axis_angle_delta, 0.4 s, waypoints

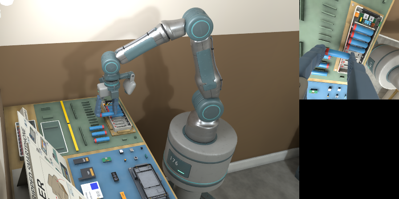R 381 -256 63, -11 4 -99, -92 37 12, 63. Base. Camera 1198 658 958, -63 -55 -55, -71 69 13

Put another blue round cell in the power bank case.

position: -4.3 1.9 -0.3; rotation: 0.39 0.92 -0.05 0.3; gripper: 5.9
base: 0.0 0.0 0.0
